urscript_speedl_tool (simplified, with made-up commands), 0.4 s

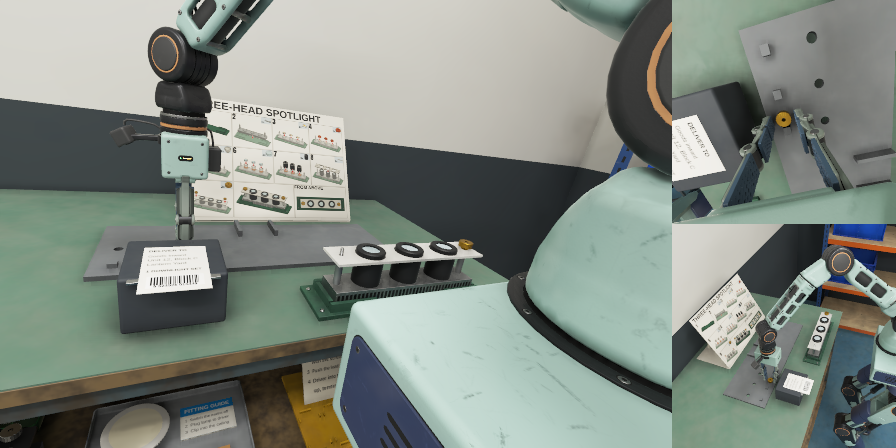R -214 250 504, 1 100 -1, -42 1 91, 34. Base. Camera 291, 5 33 94, 99 -15 0

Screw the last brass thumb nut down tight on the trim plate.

speedl(in_tool([0.000, -0.001, 0.010, -0.01, 0.00, 0.00]), a=5)
rq_move(192)
set_base([0.000, 0.000, 0.000])
